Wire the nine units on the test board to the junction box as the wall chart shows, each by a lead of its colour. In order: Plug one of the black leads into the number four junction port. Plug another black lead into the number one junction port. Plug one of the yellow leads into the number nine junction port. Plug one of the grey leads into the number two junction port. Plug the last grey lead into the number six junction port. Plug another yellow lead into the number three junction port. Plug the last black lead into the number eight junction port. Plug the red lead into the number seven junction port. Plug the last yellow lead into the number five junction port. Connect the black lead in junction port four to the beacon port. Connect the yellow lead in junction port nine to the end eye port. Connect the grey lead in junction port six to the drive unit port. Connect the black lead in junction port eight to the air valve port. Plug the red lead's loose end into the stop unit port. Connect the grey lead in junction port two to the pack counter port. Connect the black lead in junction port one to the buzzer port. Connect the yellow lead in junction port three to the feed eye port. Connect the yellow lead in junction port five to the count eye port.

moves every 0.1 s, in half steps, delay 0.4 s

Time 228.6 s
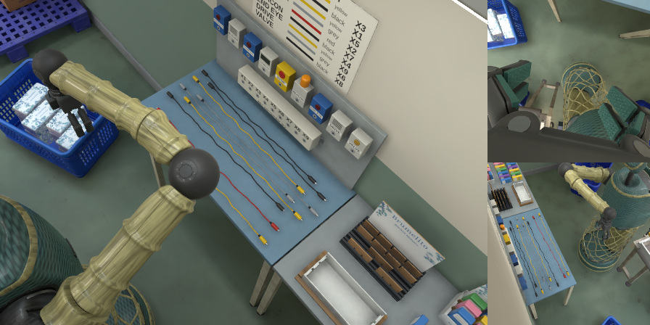C560 R399766439500600499557499418112e492709364

hold
B504500505
B515500516
B529501531
R504504508 B541502545
B549502553
B553503557
B554503559
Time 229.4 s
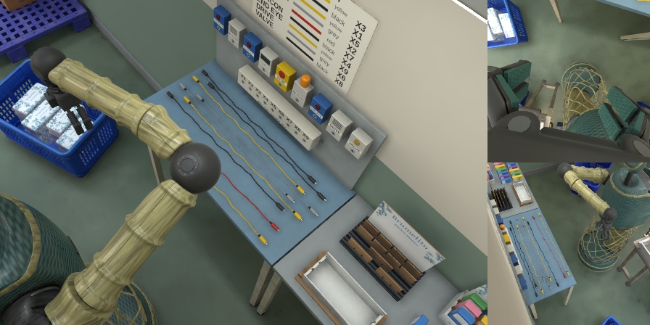C560 R398765442501600500560499420112e494709368

R497500500 B550503553
B542502545
B531501531
R498496493 B517500517
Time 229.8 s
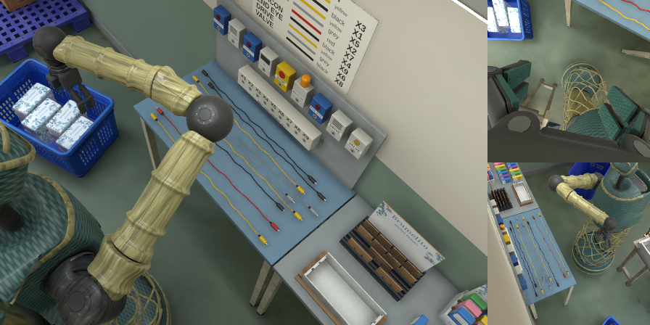C560 R394766461500600499573499431112e500709402

R502498494
hold
hold
hold
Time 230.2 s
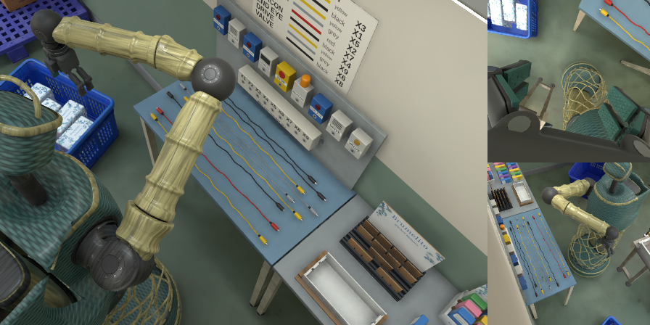C560 R390766475501600499580499440112e502709432

hold
R498498499
hold
hold
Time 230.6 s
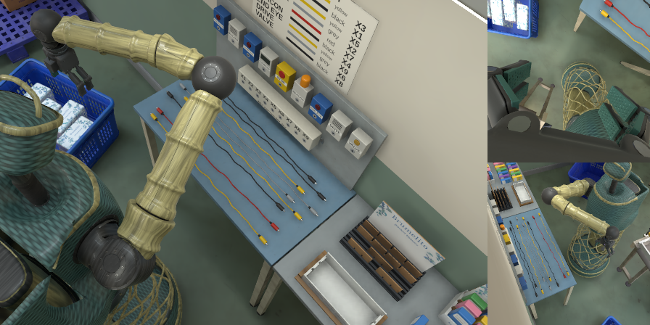C560 R390766474501600499581499441112e502709434

hold
hold
R500494500
R500480500e500482500
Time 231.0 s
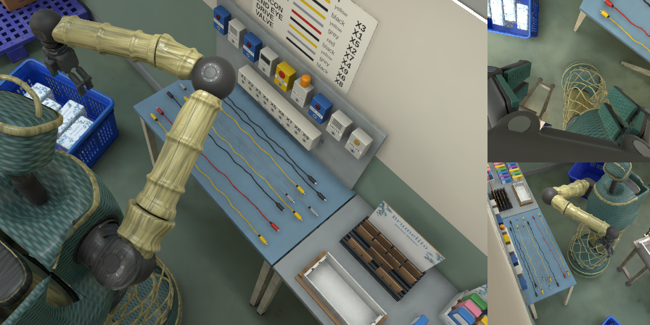C560 R390766474501600499581499441112e502709434

R500466500e500464500
R498460499e500458500
R498464499e500462500
R500476500e500474500
hold
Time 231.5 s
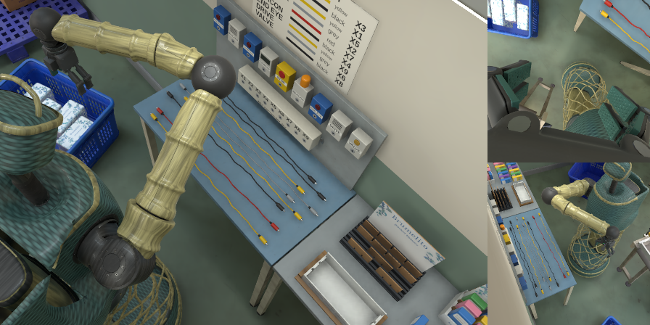C560 R390764475501600499581499441112e502707434

hold
hold
hold
hold
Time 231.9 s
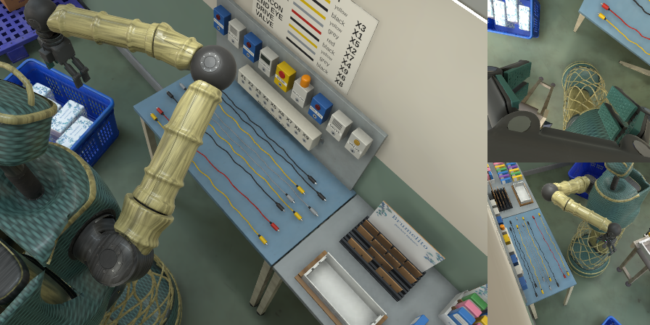C560 R390756474501600499581499441112e502699434

hold
R499502504502500501500
R500504513503502502500
R503506522506506502500
R505510531509508504500
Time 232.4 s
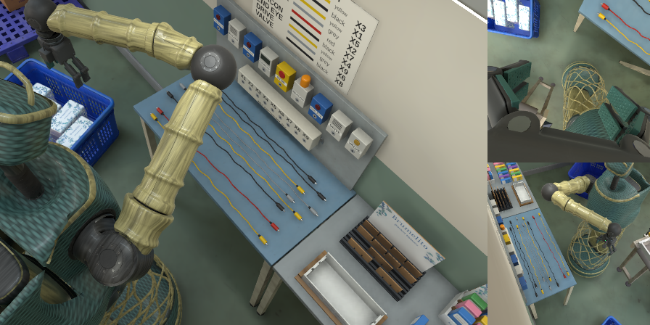C560 R390756474501600499581499441112e502699434

R506512539511508506500
R510514550514510508500
R510516560516510509500
R514518568520512510500
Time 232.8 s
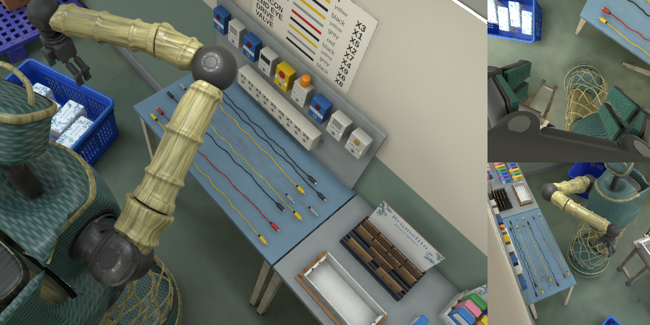C560 R390757478499600503579502438112e502700434

R518520576522514511500
R524520582523514512500e521514496
R528518590528514513500e522512494
R532518594530512513500e525518494
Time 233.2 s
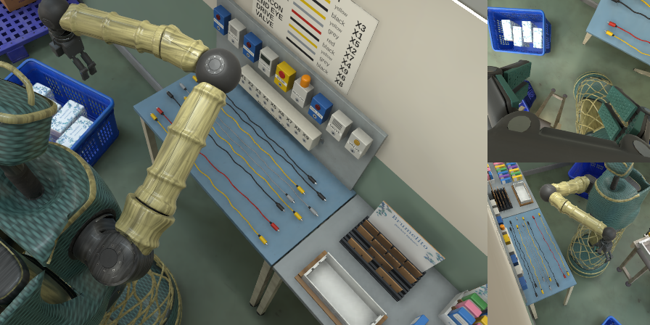C560 R392761490494599513574514434112e505702434

R539520599530512513500e528522493
R544518602532512514500e529520491
R549518601535510513500e532524491
R554518598535508513500e534528491
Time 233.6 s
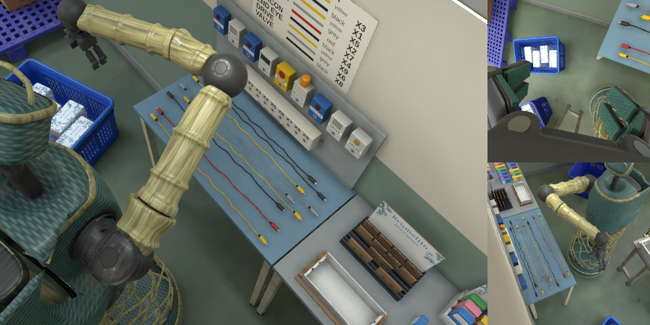C560 R398765509487594532564533430112e509706433

R558518596535504513500e533528489
R562516591536502512500e534528488
R561514585537498510500e534530488
R556510576537494507500e528524489
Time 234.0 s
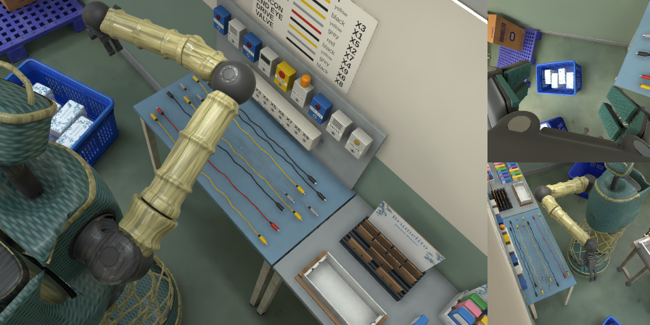C560 R408770531482582554554554436112e515711432

R547504565536488505500e526522489
R537496555536482502500e523520490
R528490543536478499500e520518490
R522492531532474497500e520516490
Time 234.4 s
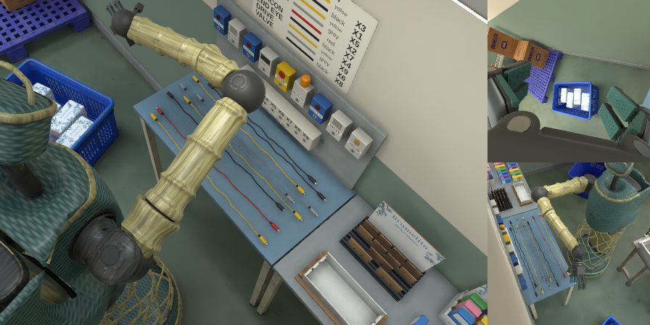C560 R421774551476563574549573453112e522717430

R517498520529470494500e519516492
R510504510526466492500e516514492
R503508500523464490500e512514494
R493510490518462486500
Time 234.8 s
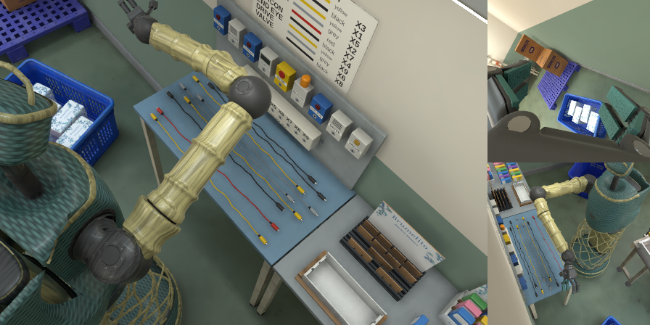C560 R428773563465543583553582481112e526720428

R483506482515460484500
R475506476513458482500e498502503
R474510471508458479500e495502506
R479520467504458475500e492500507
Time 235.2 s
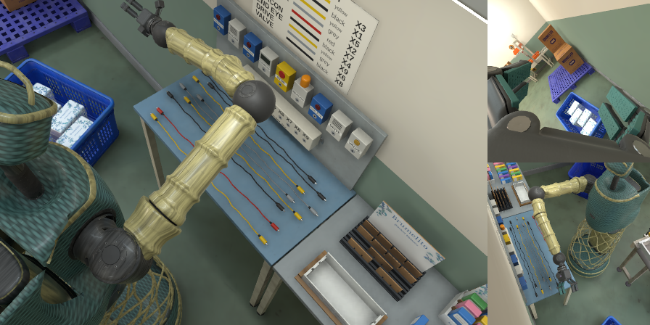C560 R430774564446531578560579511112e529722426

R489528464500460473500e490496507
R499538464499464472500e490494507
R511542466495466469500e490494507
R522548467492468464500e488492506
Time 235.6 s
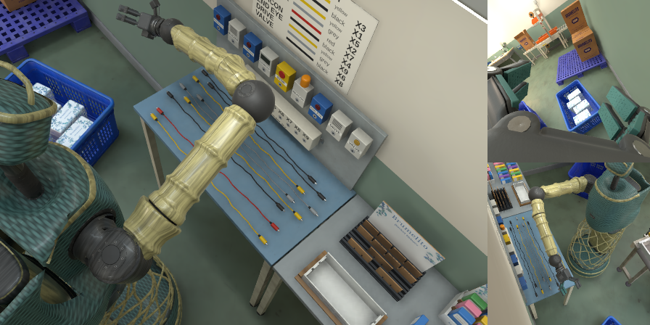C560 R425776559428534561564567537112e529723426

R533550469490472463500e487494508
R542548474490476463500e488492506
R551546478489480462500e488492506
R558542479487484460500e490494507
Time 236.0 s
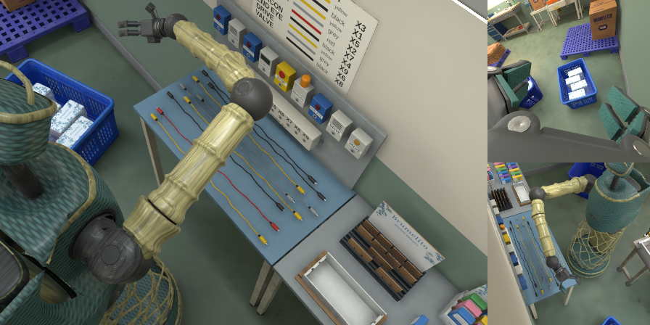C560 R426785551424552539565553554112e527722427

R562540481487488460500e491496506
R565534486489490462500e488494506
R567528487489492462500e488494506
R567520490490494463500e488490506
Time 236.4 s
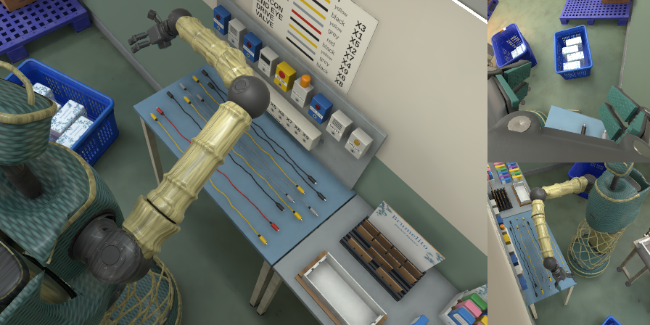C560 R436796545437574522568539562112e525721429

R565516493491496466500e490494507
R562512494491498468500e490496507
R558510496491500471500e491498506
R552504497493500472500e491496506
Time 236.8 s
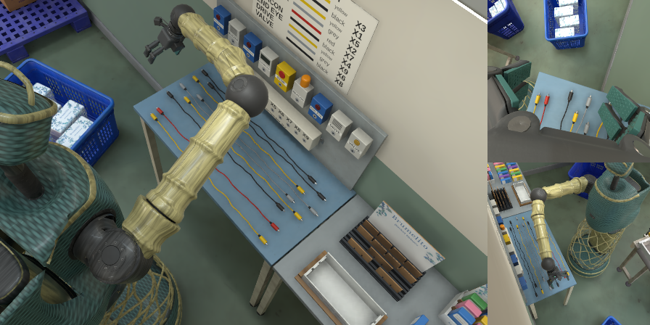C560 R451803542459591511572524565112e524721429

R545500496495500476500e492494504
R540500497496502479500e493496502
R534500498496502482500e495500504
R528498499497500488500e495496504
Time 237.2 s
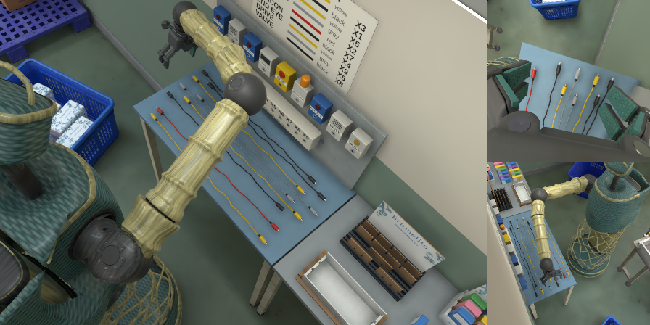C560 R465806540481598505576512565112e523720430

R518498499497500490500e496496502
R511498498498502493500e496498502
Re497498500
R500500500500500497500
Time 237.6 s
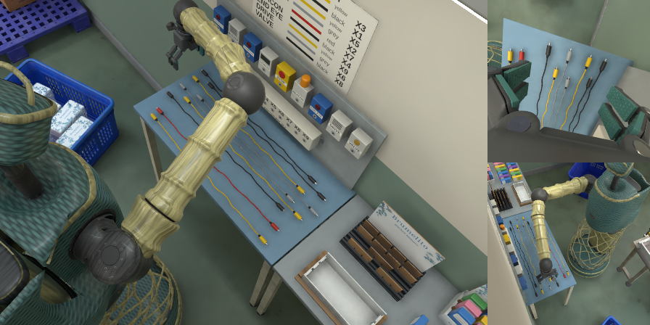C560 R474806540495600502577503564112e522720431

hold
hold
hold
R506506509502500501460
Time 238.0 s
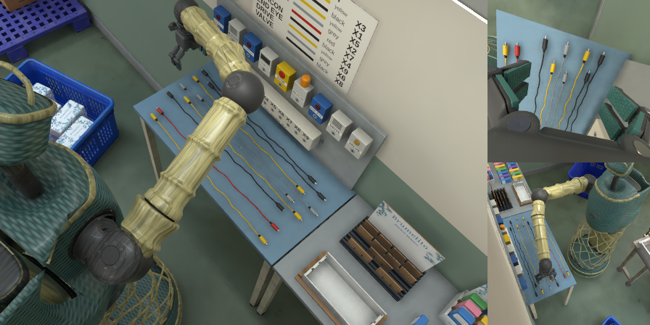C560 R477806539499600500577500563112e521720431

R512518521502500501460
R521538536500500500460e489540522
R529560549501500498460e483556530
R537584555502500497463e478568533
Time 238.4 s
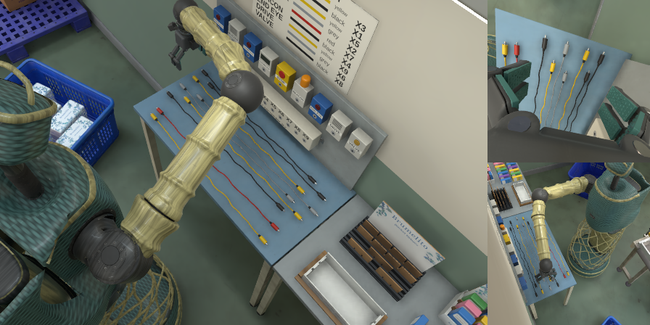C560 R477806540500600501577500563112e521719431

R539598554e473576533
R537596545504500498500e476570529
R529582534505500496500e482560521
R520556520e489544514
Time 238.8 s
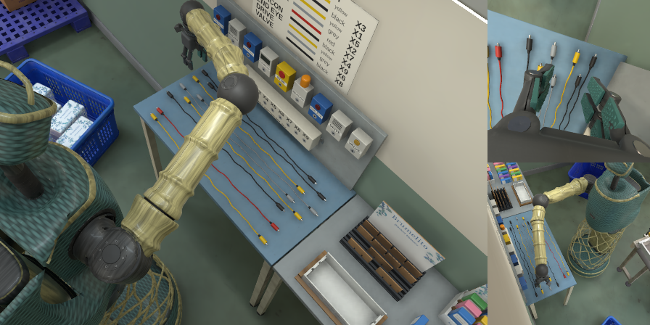C560 R482816548500600501577499563051e518727436

R510534510
R505516504
hold
hold
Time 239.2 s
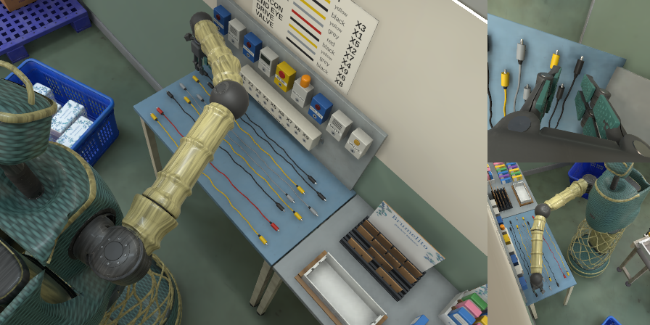C560 R489836557501600502577498563036e513743442

hold
hold
R504508501500506500489
R509520502500512500500
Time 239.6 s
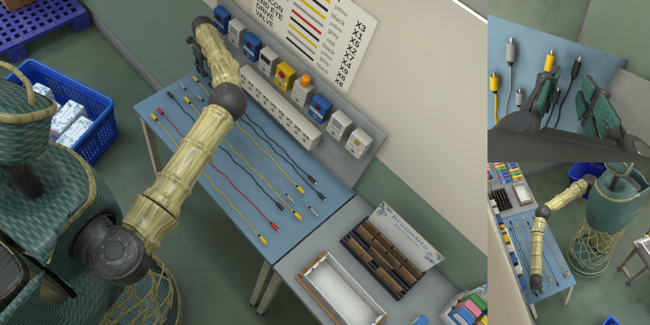C560 R490839558502600503577497563036e512747443

R510536503500516500500
R509546504500518500500
R506540502500512500500
R500526500
R500512500
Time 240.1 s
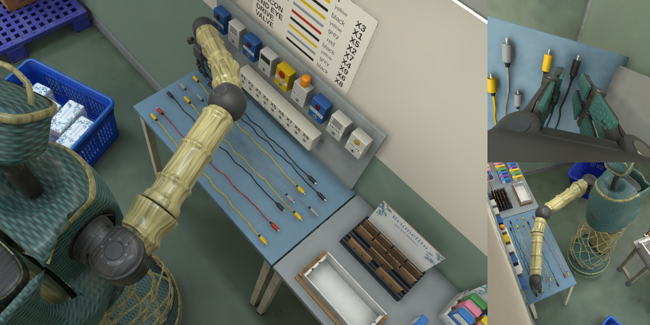C560 R491841558502600503580497560025e512748444

hold
hold
R500498500500500500476
hold
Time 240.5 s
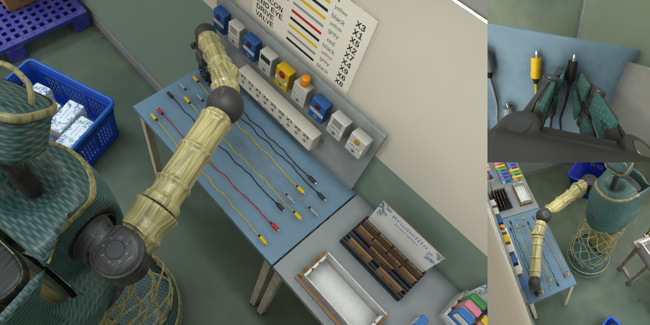C560 R493849559502600503585497553025e510753445

hold
hold
hold
hold
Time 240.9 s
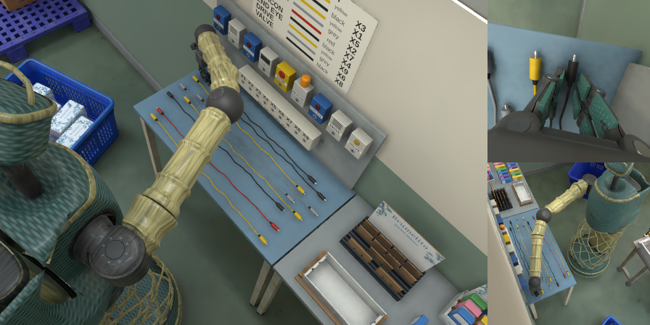C560 R493850559502600503585497553020e510753445

R497488498e506496495
R494472495e508484496
R487448488500502500500e514464491
R477426478500510500500e520442483
R470412463500534500500e522420477
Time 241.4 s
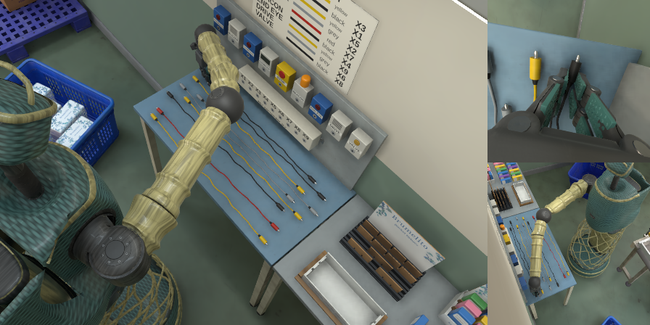C560 R493850559502600503585497553014e510753445

R467404451500560503500e523406472
R477412440500576503500e529408461
R497430433500582503500e532414454
R518450429500582503500e538426449
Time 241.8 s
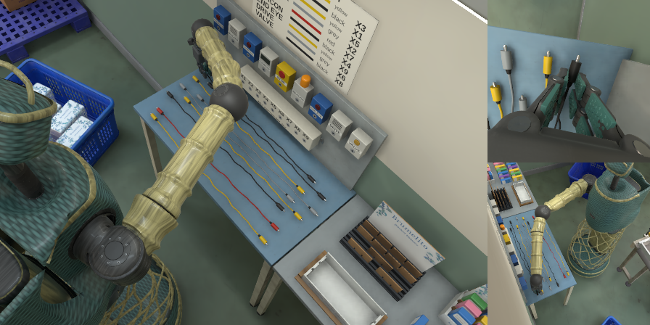C560 R490839556502600503587496550014e513745442

R535464426501584506500
R551480421501584506500
R564490418500580503500e545448436
R574496411499568502500e551456428
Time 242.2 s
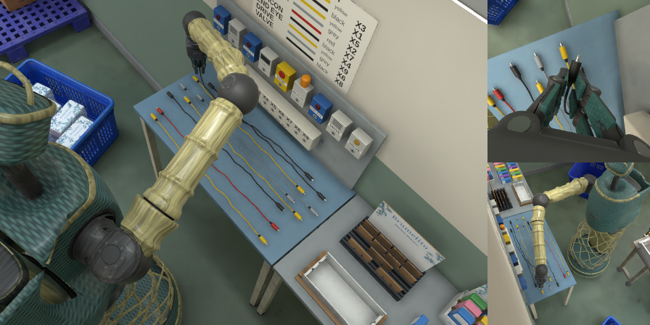C560 R485821544503600504600497499014e520724434

R582500404499552502500e557462420
R586500402499528502500e560470413
R586502402499510502500e562480409
R586504404e561488408
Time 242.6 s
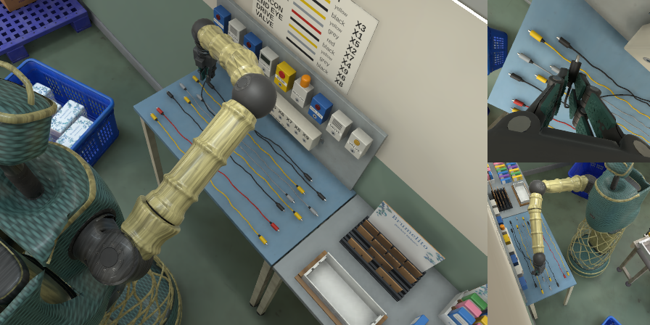C560 R496816526503600504580500441014e529710420

R587508413e554496413
R582520436e543510435
R573528465e531520461
R552528487e519520484
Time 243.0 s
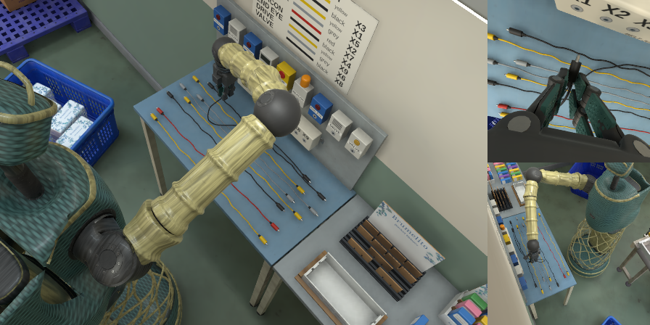C560 R514816505502600503563501423014e543703401

R531518498e510516497
R512508501
hold
R500498500
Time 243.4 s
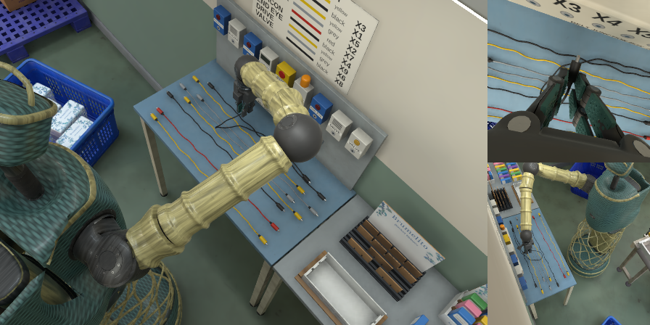C560 R532820491502600503563501423014e553705386

hold
hold
hold
R497500500
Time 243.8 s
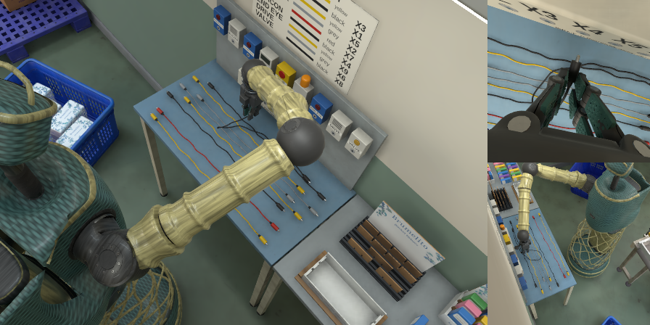C560 R536822490502600502563500423014e554707385

hold
hold
R499498502
hold
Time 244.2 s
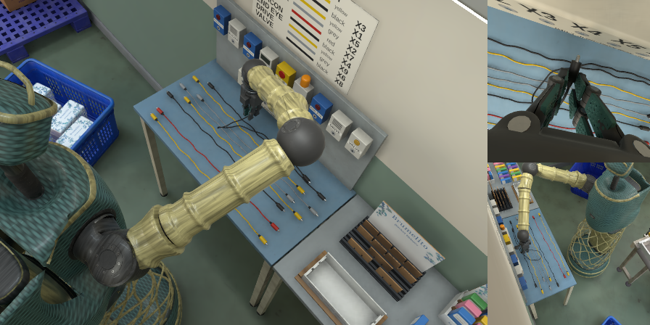C560 R536822490502600502563500423014e554707385

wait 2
R506498509
R513498520
R514500521
R514500518501500498500
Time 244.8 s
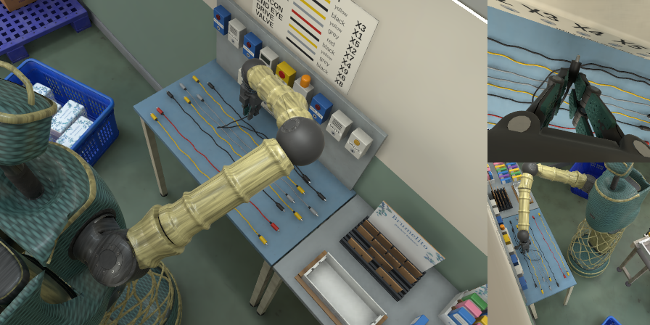C560 R536822491502600502563500423014e554707385

R513498512
R513498510
R513500510
R513500512e504514505
